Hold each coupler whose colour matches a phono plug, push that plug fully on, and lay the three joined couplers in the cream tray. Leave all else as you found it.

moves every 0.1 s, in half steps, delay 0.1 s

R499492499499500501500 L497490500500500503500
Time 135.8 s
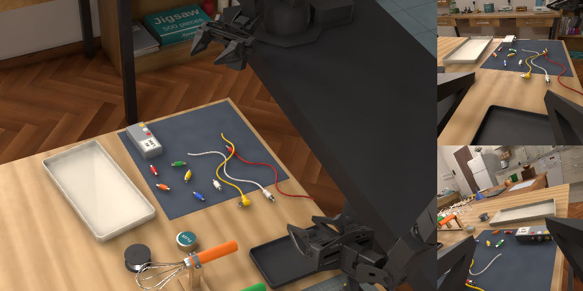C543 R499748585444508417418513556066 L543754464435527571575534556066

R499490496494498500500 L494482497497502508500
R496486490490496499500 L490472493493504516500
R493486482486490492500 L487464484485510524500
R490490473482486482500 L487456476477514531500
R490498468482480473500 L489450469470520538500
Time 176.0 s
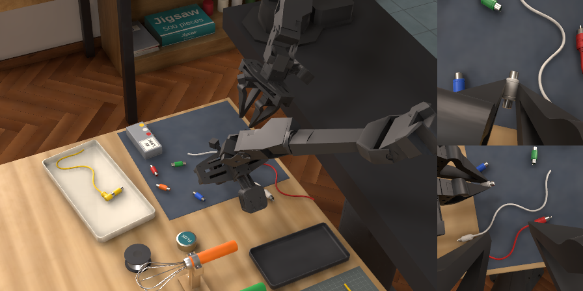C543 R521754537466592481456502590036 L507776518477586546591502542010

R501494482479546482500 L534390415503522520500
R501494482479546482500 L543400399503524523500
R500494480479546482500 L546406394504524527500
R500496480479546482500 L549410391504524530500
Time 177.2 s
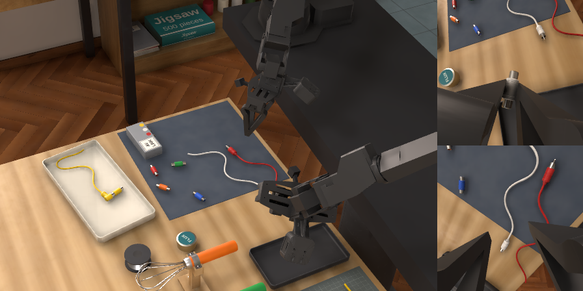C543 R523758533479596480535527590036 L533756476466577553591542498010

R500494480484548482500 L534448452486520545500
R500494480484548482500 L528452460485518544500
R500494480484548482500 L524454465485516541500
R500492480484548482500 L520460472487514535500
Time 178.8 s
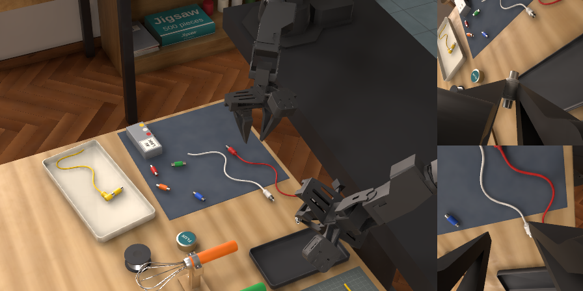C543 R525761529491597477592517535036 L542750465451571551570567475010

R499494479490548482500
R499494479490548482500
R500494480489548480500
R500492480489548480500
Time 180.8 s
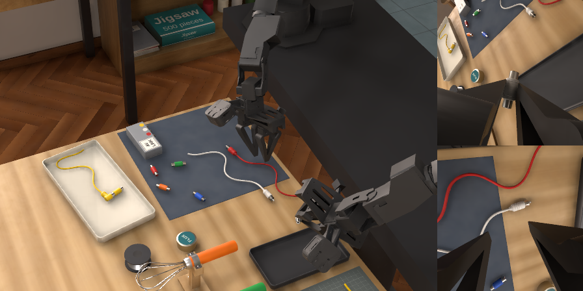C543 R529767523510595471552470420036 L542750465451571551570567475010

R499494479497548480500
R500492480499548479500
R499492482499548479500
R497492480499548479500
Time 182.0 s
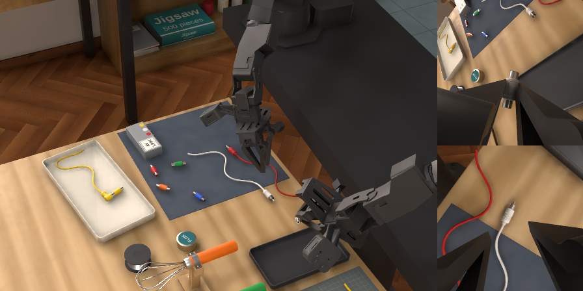C543 R531771519519592466469472409036 L542750465451571551570567475010

R497492477501548476500
R497492477501546476500
R497492477501546476500
R497492477503546477500
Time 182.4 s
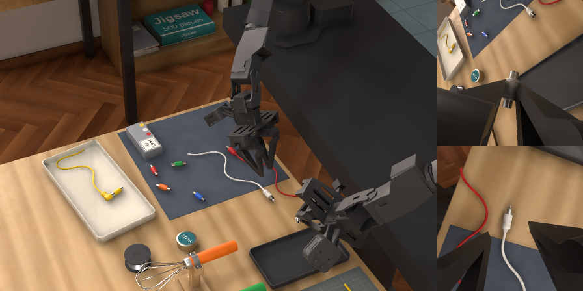C543 R532772517523590463442483421036 L542750465451571551570567475010

R498492476503546477500
R498490476503544477500
R499490479503542477500
R497490480501534482500
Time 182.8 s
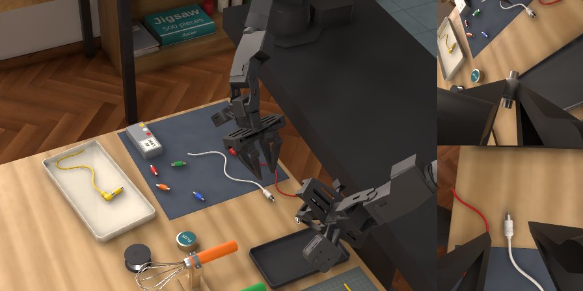C543 R533773516525589461423494437036 L542750465451571551570567475010

R494488483499526487500
R493486484499516493500
hold
R493484487496506499500
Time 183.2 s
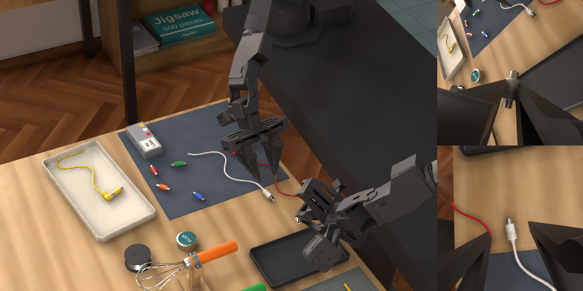C543 R533774515526588460415502448036 L542750465451571551570567475010

hold
hold
R497490489496500501488
R501496487497500503500
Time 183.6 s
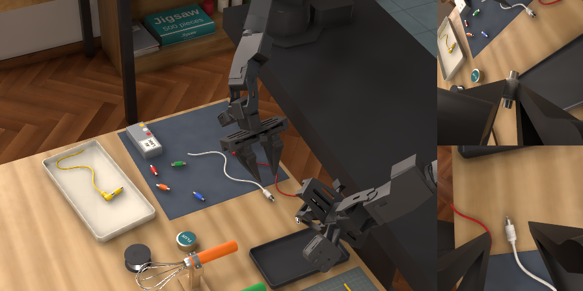C543 R533773514527588460414502449036 L542750465451571551570567475010

R503506486500500506500
R506514483503500506500
R506520483504500507500
R506522483504500507500
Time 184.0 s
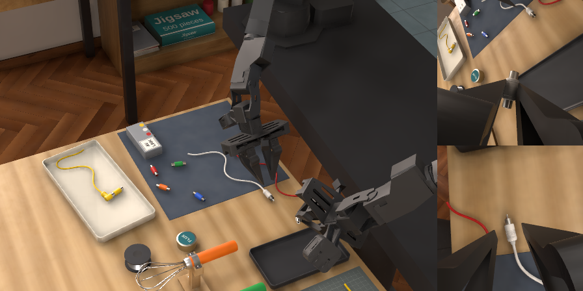C543 R533776514525589462414502449024 L542750465451571551570567475010

R504516484
R503510483500498506500
hold
hold
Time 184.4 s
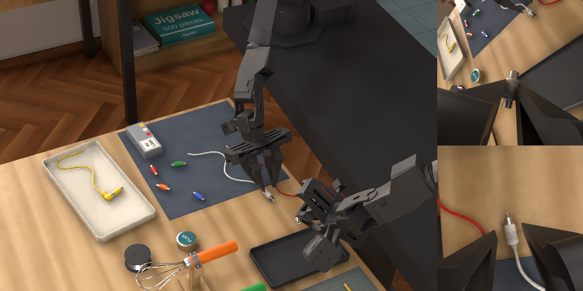C543 R534781514523591466414502449024 L542750465451571551570567475010

hold
hold
R500490486
R503496486
R503502486
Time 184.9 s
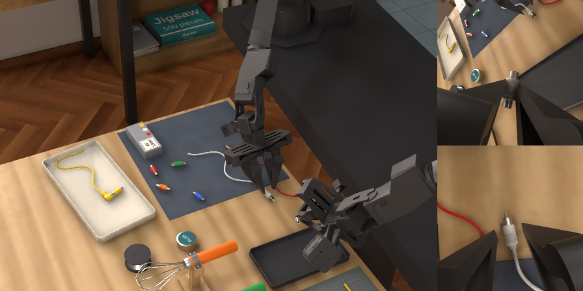C543 R534782514523591466414502448024 L542750465451571551570567475010

R501504484
R501504484
R500500486
R500494486
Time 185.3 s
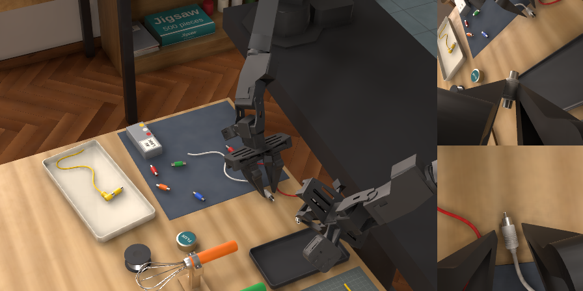C543 R534785514523591466414502448024 L542750465451571551570567475010

R500490486494500500476
hold
hold
hold
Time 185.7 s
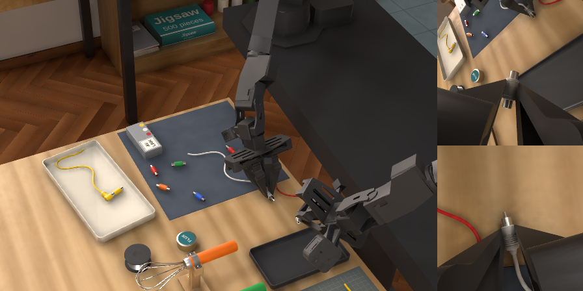C543 R535786514523591466414502448010 L542750465451571551570567475010

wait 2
R494458486493500501500 L487474507500502506500
R491430486490502501500 L477470517499504504500
R489400489 L463454531494506503500
R484372493 L455442543490508504500
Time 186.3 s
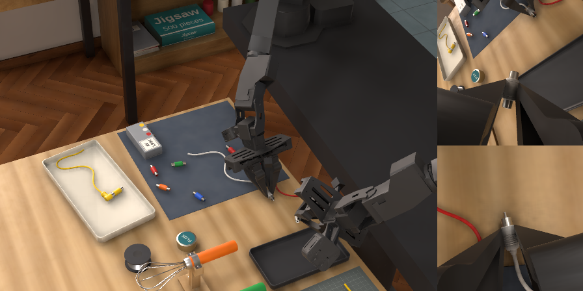C543 R535786514523591466414503448010 L541749466451571550570566475010

R476350504 L446434548484508504500
R466342514492502503500 L441430551480508506500
R458336526 L438428551477504509500
R452332534493502504500 L437426553476502513500
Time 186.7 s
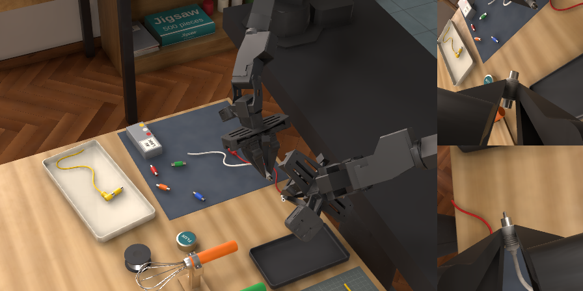C543 R532770516523591466414503449010 L534740473452575546570564468010

R448332538 L437426553477498517500
R445332538490502504500 L437426553477494520500
R445334541 L437426553479488524500
R444336540486502503500 L435424554482486527500
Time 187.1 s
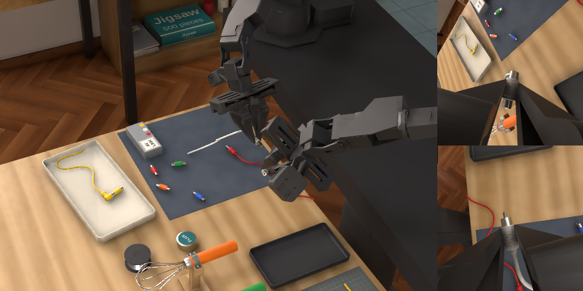C543 R526753521523591466414502449010 L526732479448577537568564464010

R446344528480506500500 L435422554483484531500
R449356514472510497500 L434422553486482534500
R455376497465518490500 L437424553490480535500
R458396483459522485500 L439428550494482537500
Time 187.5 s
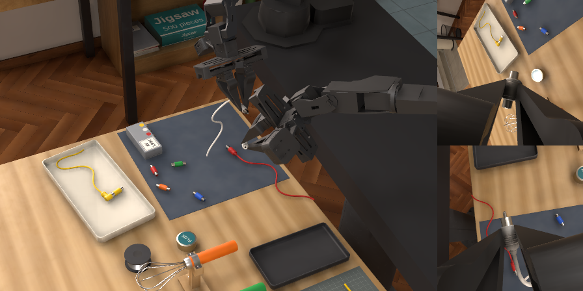C543 R518737527523590463413502451010 L517723486435572524564569465010

R456426473459528479500 L451436541496486533500
R456452468462530476500 L462448533499492527500
R455462466463532475500 L476462521499496518500
R455466463465532476500
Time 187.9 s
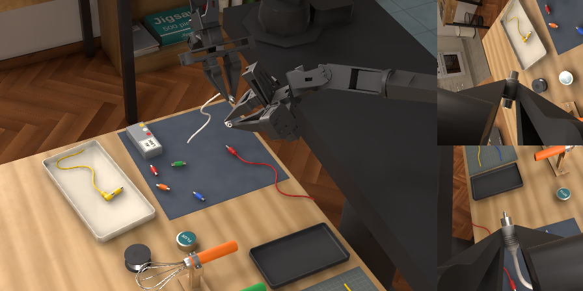C543 R511728523527577443407505463010 L509715492422561515555578469010

R462470453467530476500 L492478509
R472474444473526479500
R486476432480520486500
R495470425
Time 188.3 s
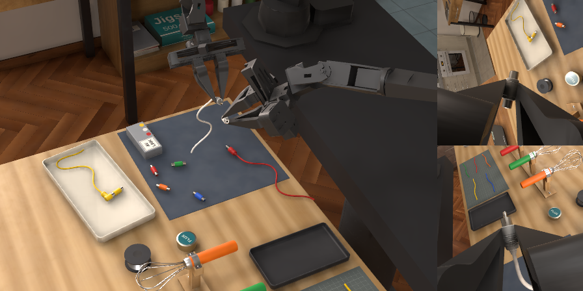C543 R506725517526564428404513476010 L508714493421559514554579469010

R507464425492506497500
R512462433
R511464449
R507468465
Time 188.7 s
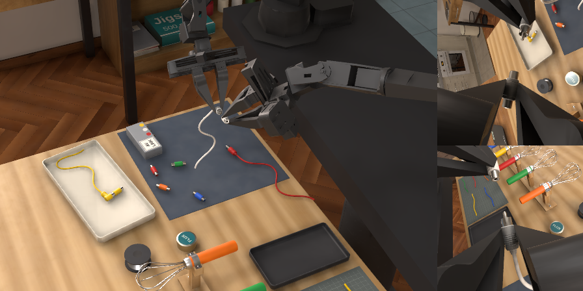C543 R507723507525562425403515480010 L508714493421559514553579469010

hold
R503476486
hold
hold
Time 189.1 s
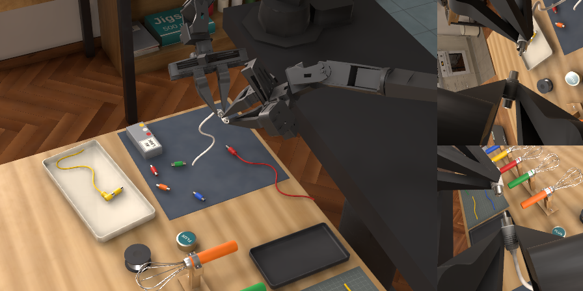C543 R507722504525562425403515480010 L508714493421559514553579469010

hold
hold
hold
R503474492493500501500 L499482507501504504500
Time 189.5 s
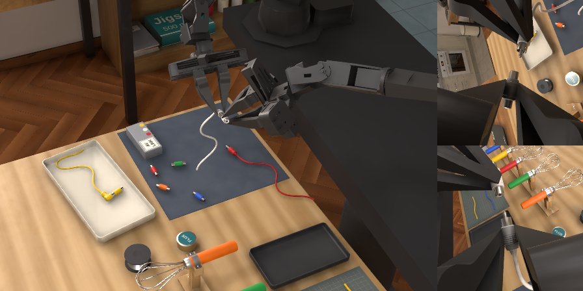C543 R507722504525562425403515480010 L508714493421559514553579469010

R504468490492500503500 L501482510499506504500
R507464487489500503500 L503482511496508504500
R508464486489500503500 L504482513494510506500
R507464487489500503500
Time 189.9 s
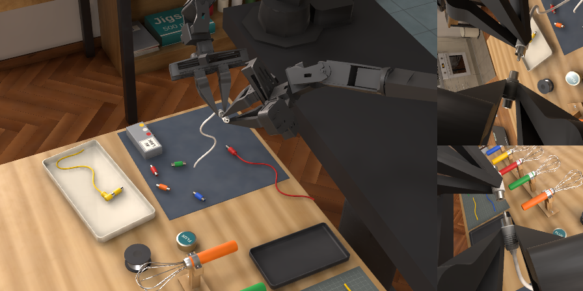C543 R508721503525561424403514480010 L508714493421560515553578466010

hold
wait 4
R504472496494500500500 L499482501
R506474497 L500482500500500503500
R507472496493500499500 L500482503501502504500
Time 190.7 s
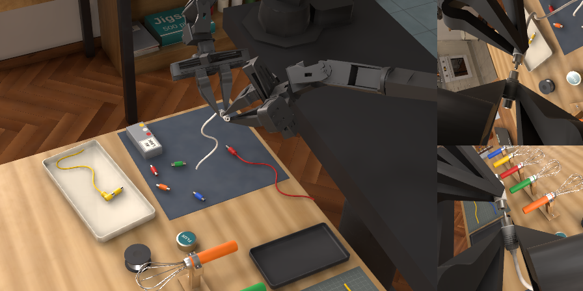C543 R508721502524559423403514480010 L508714494421559516551578464010

R507470493493502499500 L501480507
R508470491492502497500 L503480511501504504500
R510468490
L501480510
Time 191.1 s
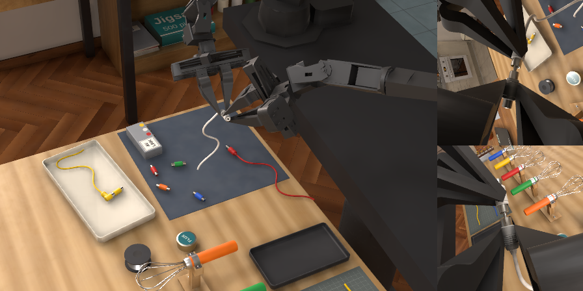C543 R509720501525558423403515480010 L508714494421559516551578463010

hold
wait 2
R510462490490502499500 L506484517503506503500
R514450486489502497500 L510490527500508503500
R521436482484502496500 L517498540501512501500
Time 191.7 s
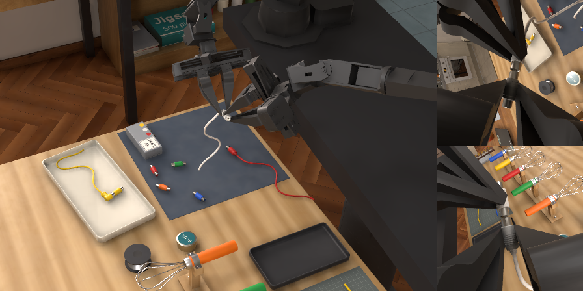C543 R509720501525558422403515480010 L509714495421560516551577462010

R528422477482502493500 L523504554500514500500
R534410474477500494500 L529512565501516499500
R539402472475500494500 L533518575504516496500
R539402472 L533520575504516496500
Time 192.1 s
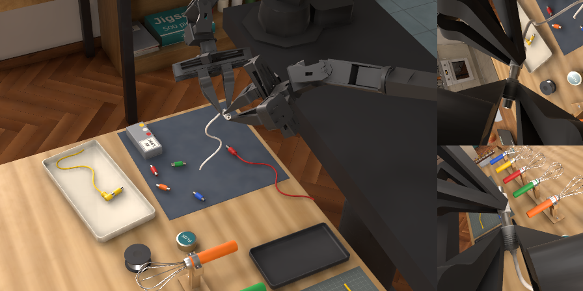C543 R509719501525557422403518481010 L509714495421559517550577461010

R535406476 L531518571
R527422482483498500500 L523508554503512497500
R518438487487498501500 L514498540503508500500
R511452491492500503500 L507490524501506501500
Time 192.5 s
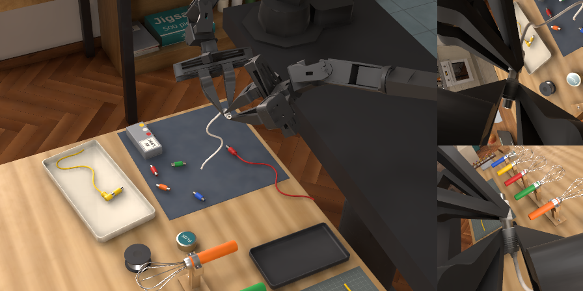C543 R510719500526555421403519482010 L509714496422560517550577460010

R504464496493500504500 L501482510501502504500
R499474499496500504500 L497476500500500506500
R496482501497500506500 L493472490
R496484501 L493470490499500507500
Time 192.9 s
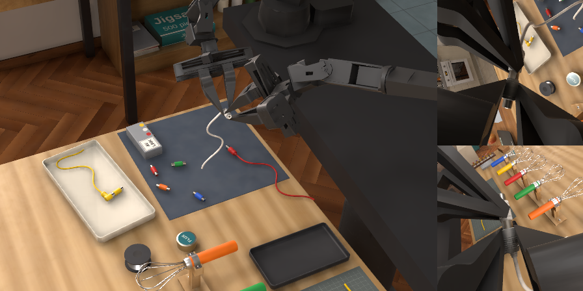C543 R510719500526556421403519482010 L509714496422560517550577460010

L491470489
L491470489501498507500
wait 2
L493470490501498507526
hold
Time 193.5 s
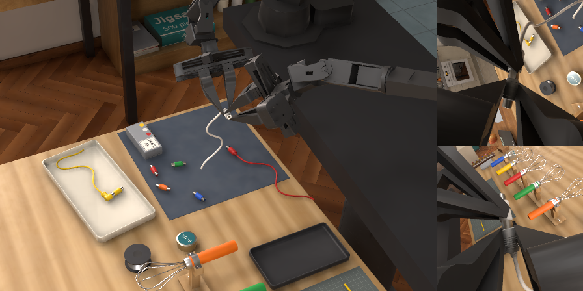C543 R510719500525556421403518482010 L509714496422560517550577459010

R496484501
R496482501497500503500
L500470497
L511460500506502506500
R496482501 L527450504507504507500
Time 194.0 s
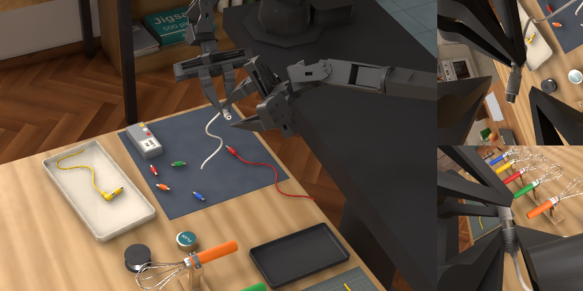C543 R510719500525557421403517482010 L509714495421559516549577459036

R483482503497502503500 L544440501509504506500
R466484506499504507500 L555430501510504507500
R435490517503506514500 L552454507514500500500
R404494526509508523500 L544490518517496491500
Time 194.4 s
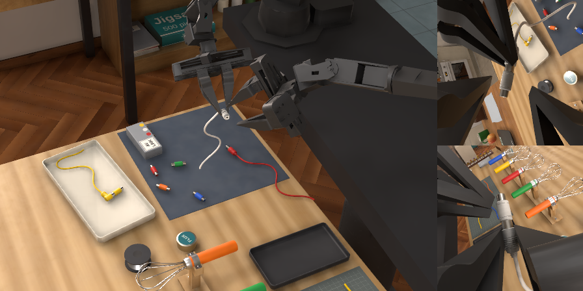C543 R508719501524557422403516482010 L513713495422560518550577460036

R377498536513508530500 L527516538525490483500
R360502539514510534500 L513528555532486479500
R353502543517510537500 L504546566535482473500
R349500544517510537500 L497562574535480470500
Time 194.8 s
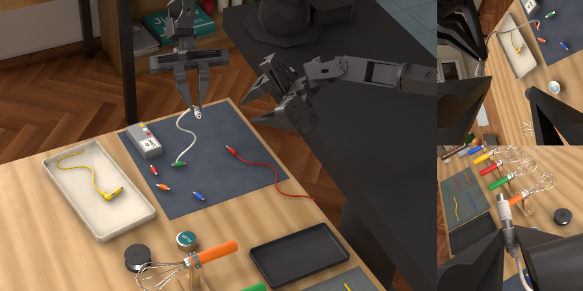C543 R496721505515564425401507486010 L517714498425563521556577468036

R349500547519510538500 L499568575534478469500
R349502550519512538500 L497570576532476467500
R352504550520512537500 L496570575531474466500
R357508547520514537500 L495572574531474466500
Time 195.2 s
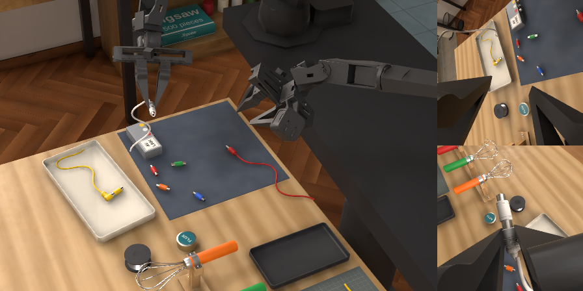C543 R471725512497574433401488491010 L518727510435572525573568491036

R374516539520512531500 L495572574531474466500
R398530526517510525500 L496572575532474467500
R436550504513506516500 L497572576531472469500
R472568480510504507500 L497572576531472469500
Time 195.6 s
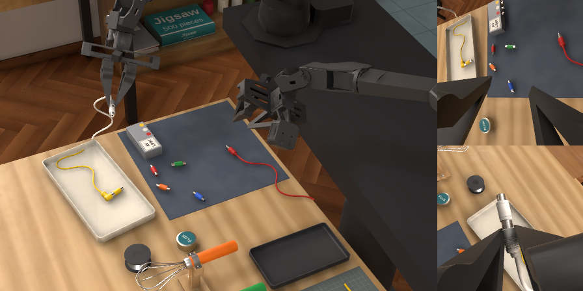C543 R454730518482580442404474494010 L517739518445579527583555510036

R498578462506502503500 L497570576530472467500
R517582446504500501500 L496570575530472467500
R527584439501498501500 L496568575530470467500
R528584438500498500500 L495568576530470467500
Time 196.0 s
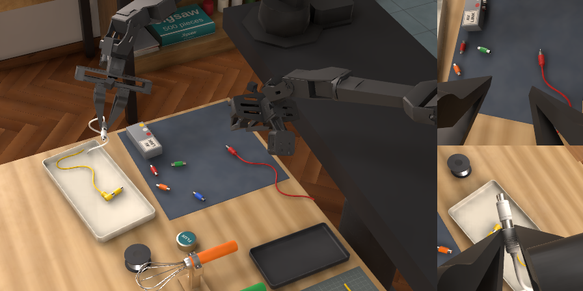C543 R449745516479584449404472494010 L517754530457584533589533533036

R525586443500498500500 L493564575528470469500
R520586449501498499500 L493560572528474472500
R515586459503500500500 L495546562523478477500
R513584465 L496530550518484484500
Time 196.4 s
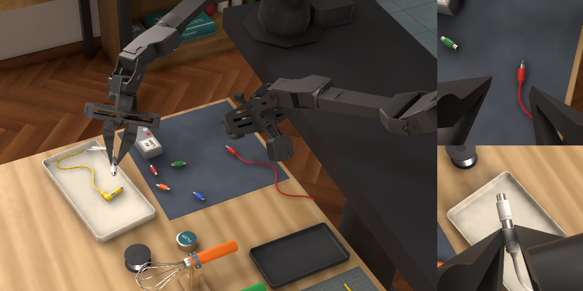C543 R453760510481585451404474493010 L517765539465586538586513549036

R508572472500500500500 L497510534513490490500
R504556476
R500538480
R497522483
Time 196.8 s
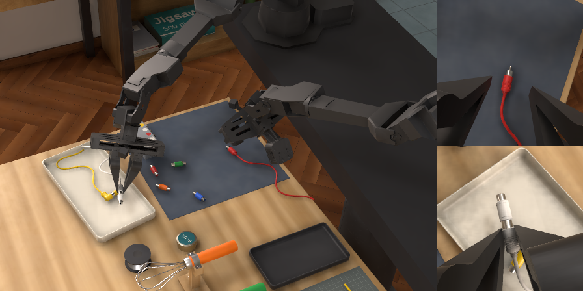C543 R456778506483588455403477492010 L517773545471586542582500557036

R497508483
R497496486
hold
hold
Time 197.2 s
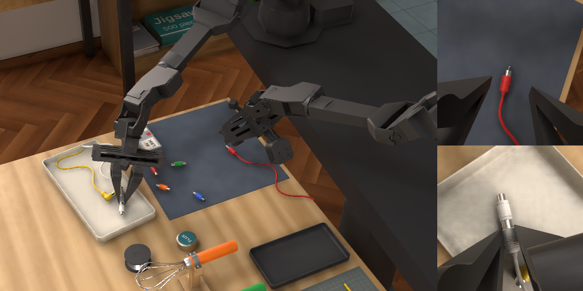C543 R456784505483588455403477492010 L517773546471586542582500557036

R497480489496498504500
hold
R497480489496498504510
R497480489496498504508
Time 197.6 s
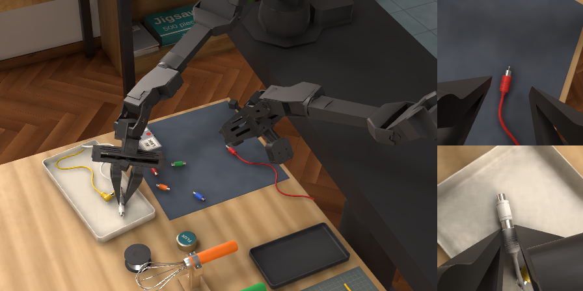C543 R456784505483587454403477492010 L517773546471586542582500557036

hold
hold
R496474490
R493442493493500504500
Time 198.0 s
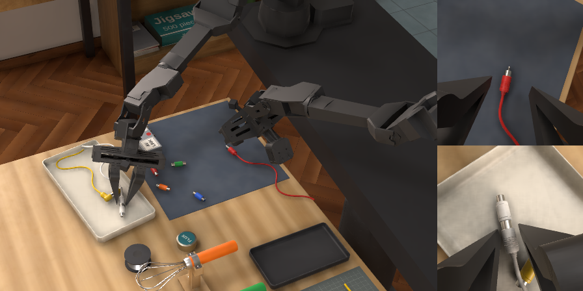C543 R456784505483587454403476491018 L517773546471586542582500557036

R490408493490502504500
R492380500
R492358506
R496346516492500506500
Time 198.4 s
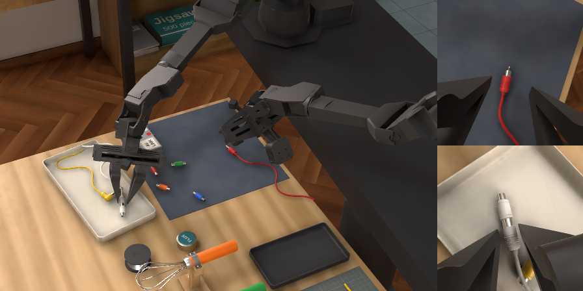C543 R457784506484588455403477491018 L517773546471586542582500557036

R503356525494496503517
R514380540500488500500
R526406551507480496500
R536430564511472491500 L494480509
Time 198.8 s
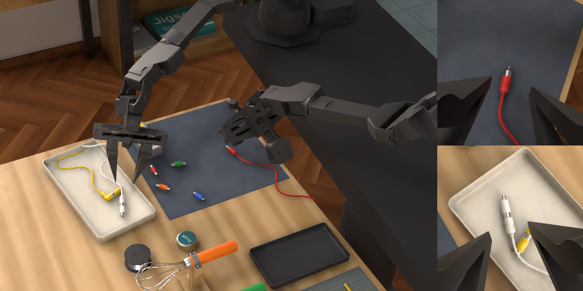C543 R459771510486589456403479489035 L517773546471586542582500557036

R543446571514468486500
R544454572511468483500
R541456569510470482500
R531454554506476486500
